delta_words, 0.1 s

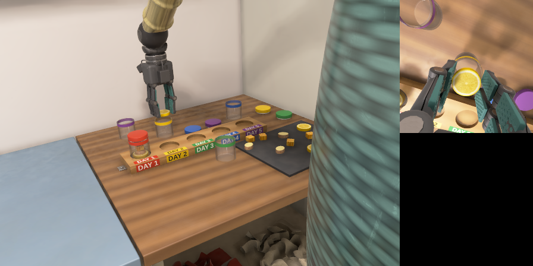R -145 352 1025, 0 100 0, 84 0 54, 41. Base. Camera 447, -3 40 92, 100 8 0

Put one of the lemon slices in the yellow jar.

R left 3 down 2 away 3 tipaway 0 close 1 B500500500
